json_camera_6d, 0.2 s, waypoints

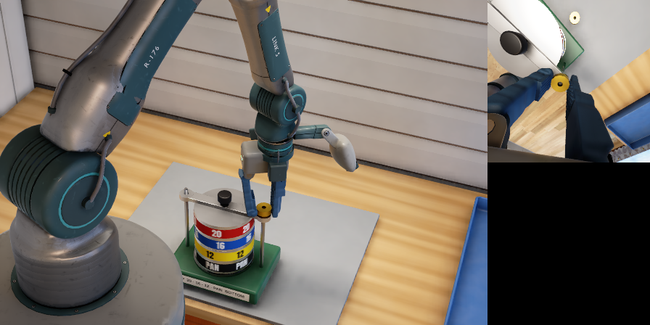R 53 87 1561, -3 80 60, 99 -6 13, 28. Base. Camera 1203, 2 -80 -60
{"arm": {"position": [0.053, 0.087, 1.561], "rotation": [-0.139, -0.600, 0.788, 0.990, -0.064, 0.126], "gripper": 0.028}, "base": [0.000, 0.000, 0.000]}

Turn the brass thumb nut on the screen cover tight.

{"arm": {"position": [0.052, 0.092, 1.556], "rotation": [0.309, -0.558, 0.770, 0.951, 0.202, -0.234], "gripper": 0.022}, "base": [0.000, 0.000, 0.000]}
